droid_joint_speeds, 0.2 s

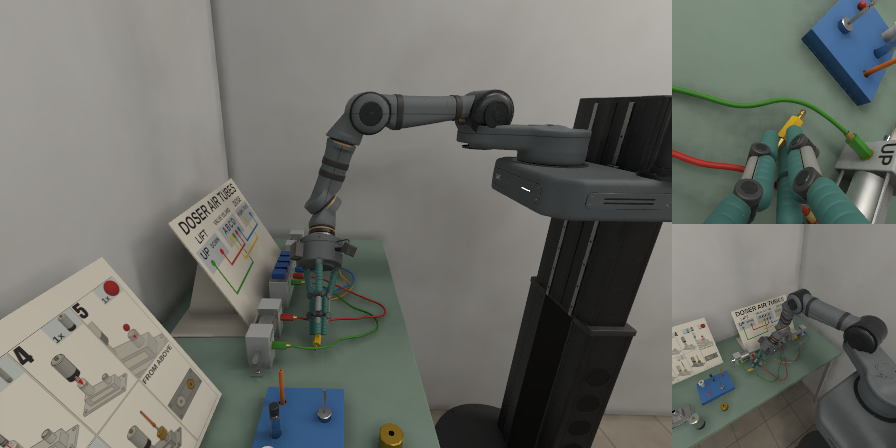R joints 24 -34 83 80 -86 -50 129, 588 205 35, 0 68 -73, 1 73 68, 10. Torso joints 966. Base. Camera 540 780 477, 2 -94 -34, -100 -2 1

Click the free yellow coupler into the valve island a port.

[0.05, -0.01, -0.15, 0.15, -0.03, 0.00, -0.01, 1.00, 0.000, 0.000, 0.000, 0.00]
